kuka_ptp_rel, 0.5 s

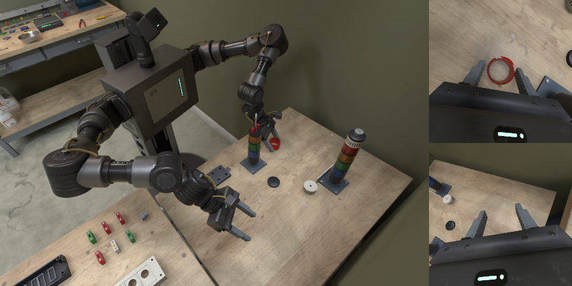R joints 116 39 -115 92 -41 -5 -57, 722 -243 188, 68 28 -68, 38 -93 0, 62. L joints 112 21 -126 121 -65 -28 16, 555 210 19, 54 10 -84, 17 -99 0, 66. Torso joints 554. Base. Camera 880 -498 862, -48 48 -73, 76 64 -8

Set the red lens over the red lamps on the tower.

R: PTP_REL {A1 -0.01, A2 -0.02, A3 0.00, A4 -0.05, A5 0.00, A6 0.02, A7 -0.01}
L: PTP_REL {A1 0.08, A2 0.05, A3 0.00, A4 0.09, A5 -0.05, A6 0.05, A7 0.04}
L: GRIP(45.5)
